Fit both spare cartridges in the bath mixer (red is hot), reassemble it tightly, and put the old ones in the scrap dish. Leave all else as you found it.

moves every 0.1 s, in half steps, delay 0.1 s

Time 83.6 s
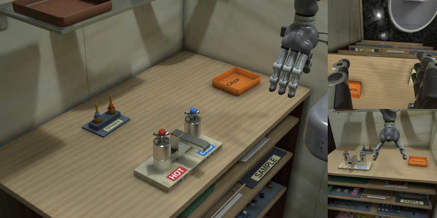C530 R604658574500600500439500421152t500408676i530590678m500590678r470590678e618509518

hold
Ri500503499r500503499
Ri500513494r500513494
Ri500520490r500520490
Ri500528483r500528483
Ri500521485r500521485
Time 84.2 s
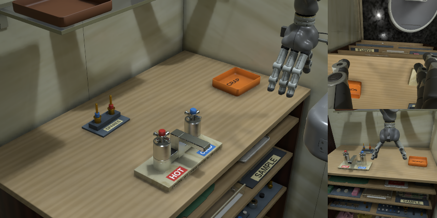C530 R604658574500600500439500421152t500408676i530606671m500590678r470606671e618509518

Ri500511491r500511491
Ri500505496r500505496
hold
Rt500501500i500507494m500499500r500507494
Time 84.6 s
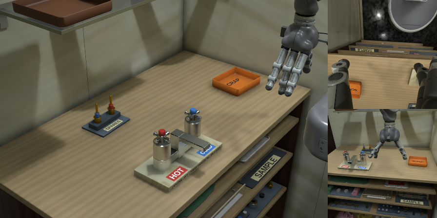C530 R604658574500600500439500421152t500407676i530619662m500590678r470619662e618509518

R498500498t500509500m500491500
R492500497500502500500t500512500m500488500
R483500496500504500500t500511499m500489499
R475498493500504500500t500509499m500490499
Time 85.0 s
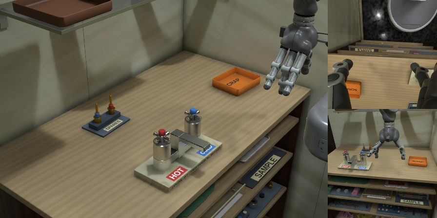C530 R603658573500600500438500422139t500417677i530624657m500579679r470624657e617509518

R464498491500508500500t500507500m500489500
R454500488500510500500t500507500m500488500
R450500487500512500500t500507500m500488500
R448498487500514500500t500507500m500488500
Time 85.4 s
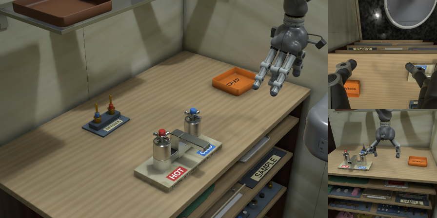C530 R594658571500600500433500426117t500426676i530625657m500566678r470625657e613508517

R447498485500514500500t500508500m500488500
R445498486500514500500t500508500m500488500
R445498486500514500500t500509500m500488500
R447500485500516500500t500509499m500488500
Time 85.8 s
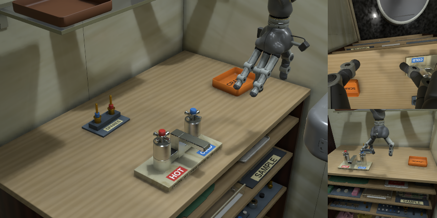C530 R583658568500600500425500434094t500434676i530625657m500551678r470625657e605508516

R447500485500516500500t500510499m500488500
R448498487500516500500t500510500m500488500
R448498487500516502500t500510500m500488500
R446500488500516502500t500511500m500488500
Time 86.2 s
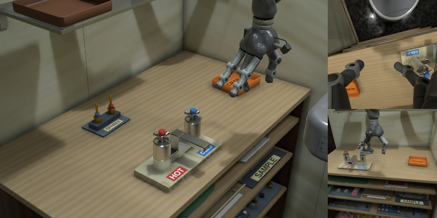C530 R571658565500600500417500444069t500445676i530625657m500537678r470625657e598508515

R446500488500518500500t500512500m500490500
R445498486500518500500t500512500m500495500
R447498485500516500500t500512500m500497500
R449498485500516500500t500512500m500498500
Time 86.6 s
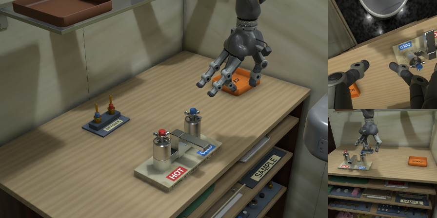C530 R558657561500600500410500457044t500459676i530625657m500526678r470625657e589508512

R448500487500516500500t500512500
R446500488500516500500t500503499m500493498
R447500485500516500500t500514496i500497503m500477491r500497503
R447498485500516502500t500503500i500500499m500499500r500500499
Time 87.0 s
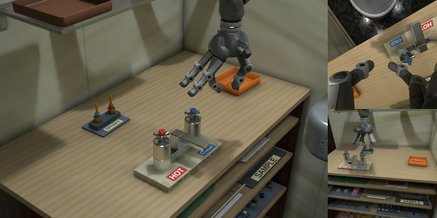C530 R546657558501600500405501468025t500469675i530624657m500517675r470624657e582510510

R448498487500514502500t500512497i500498502m500490496r500498502
R448498487500514500500t500499502i500502498m500513505r500502498
R450500487500512500500m500510503
R452500487500510500500
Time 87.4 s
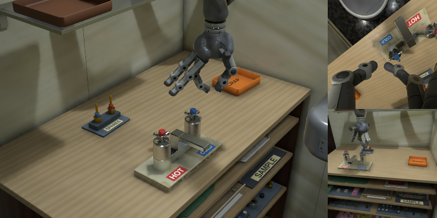C530 R536657556500600500402500478019t500475675i530624658m500517676r470624658e577511509

R458498490500510500500i500503497r500503497
R464498491500508500500
R471500492500506502500
R477500493500504502500
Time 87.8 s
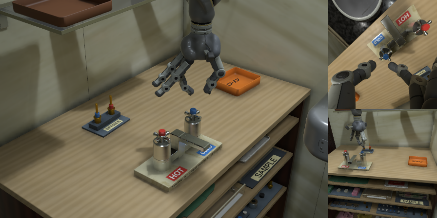C530 R527657553501600500401501484028t500473676i530622659m500524678r470622659e571512507

R485500496500504500500
R490500497
hold
hold
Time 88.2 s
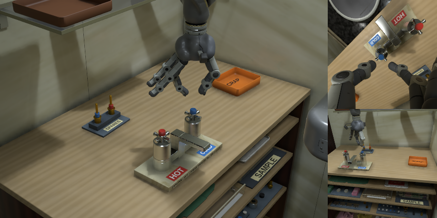C530 R524657552500600500401500487028t500473676i530622659m500525678r470622659e569513506

R500502502
R501516504
R503534508
R503552510500502500500
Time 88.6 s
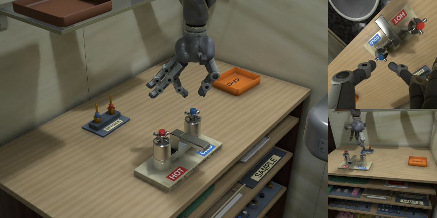C530 R524659553500600500401500487028t500473676i530622659m500525678r470622659e569514507

R503562508
R503558504500502502500
R502544502
R500528502
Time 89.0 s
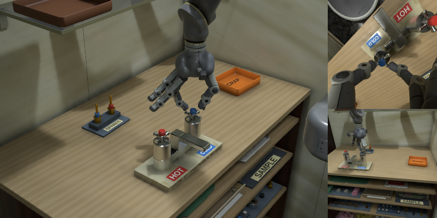C530 R525672554500600500401500488028t500473676i530622659m500525678r470622659e565521513

R500514500t500504500i500502498m500496500r500502498
R500506500t500505500
R500504500t500505500m500495500
Rt500505500i500503497m500495500r500503497
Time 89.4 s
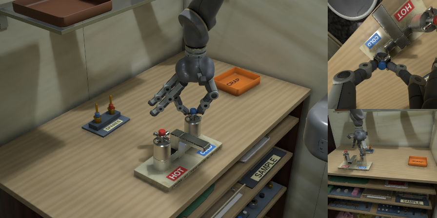C530 R525675555500600500401500488022t500476676i530622660m500521678r470622660e564524514

Rt500505500m500495500
Rt500501500m500495500
Rt500506498i500503497m500491497r500503497
Rt500520491i500500499m500472486r500500499
Rt500532483i500497503m500456472r500497503
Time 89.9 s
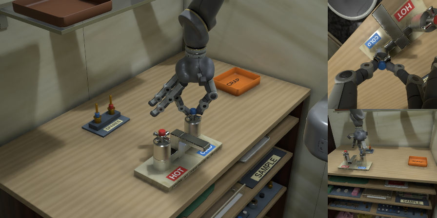C530 R524675555500600500401500488014t500479676i530620661m500516678r470620661e563524514

R500496500t500535481i500494505m500452468r500494505
R500492500i500494505m500452468r500494505
R500492500i500493505r500493505
R500494500
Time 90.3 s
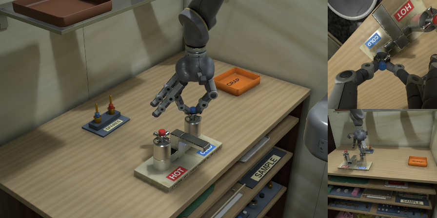C530 R525674555499600500401499488012t500481675i530613667m500516677r470613667e564524514

R500494500i500496503r500496503
R502492500i500495503r500495503
R502492500
R500490500i500498501r500498501
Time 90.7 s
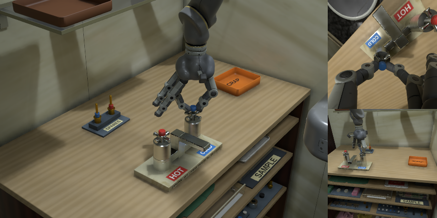C530 R525673555500600500401500488012t500481675i530607671m500516677r470607671e564523514

R500490500i500497501r500497501
R500488500i500496502r500496502
R500488500
R500488500i500495503r500495503
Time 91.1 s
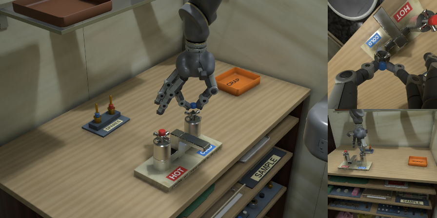C530 R525670555500600500401500488012t500481675i530602673m500516677r470602673e565521513

R500492500
hold
hold
R504498512t500531484m500454471
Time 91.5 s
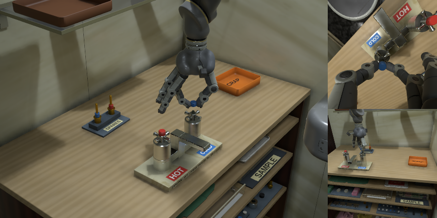C530 R525669555500600500401500488012t500481675i530599675m500516677r470599675e566520512

R510500529t500526487m500460477
R522520553t500521491i500499500m500467483r500499500
R528546571t500517494m500474488
R529566577t500514495m500477490
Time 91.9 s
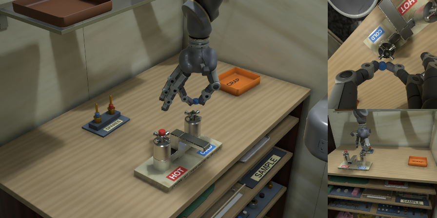C530 R528672563500600500401500488012t500481675i530597676m500517677r470597676e567523516

R527574573t500513495i500498500m500479491r500498500
R523580563t500512496m500481492
R520582554t500511496i500498501m500483493r500498501e494576543
R516578540
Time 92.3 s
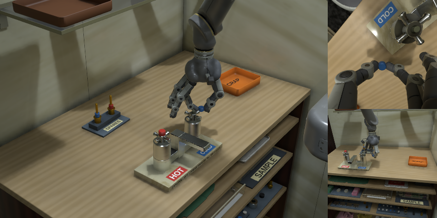C530 R533689578500600499401500488013t500480675i530595676m500517678r470595676e568538529

R510572529t500511496m500484493
R507558517t500510497m500485494
R505546509
R501530504
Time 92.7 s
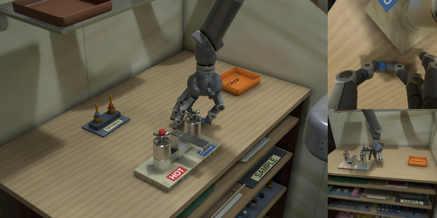C530 R535703584500600499401500488014t500480676i530595677m500517678r470595677e567553536

R500518500
R500506500
Rt500507498m500489496
R500500500t500502499m500496499
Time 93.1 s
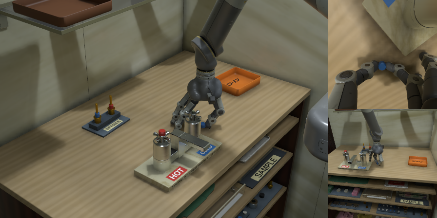C530 R535707584500600500401500488014t500480676i530595677m500517678r470595677e566556537

R500502500t500499500m500501500
Rt500498500m500502500
Rt500496500m500503500
Rt500495500m500503499
